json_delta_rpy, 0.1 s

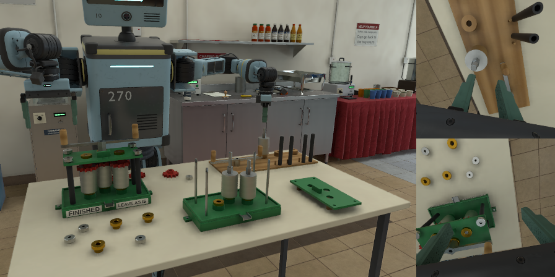R 442 -303 326, 0 1 -100, -1 -100 -1, 110. L 166 603 211, 0 0 -100, 85 -53 0, 34. Base. Camera 1473 -272 540, -88 39 -27, 40 91 1

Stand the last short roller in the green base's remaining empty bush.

{"left": {"position": {"x": -5.4, "y": 4.4, "z": -6.7}, "rotation": {"roll": 0.0, "pitch": 0.1, "yaw": -0.3}}}
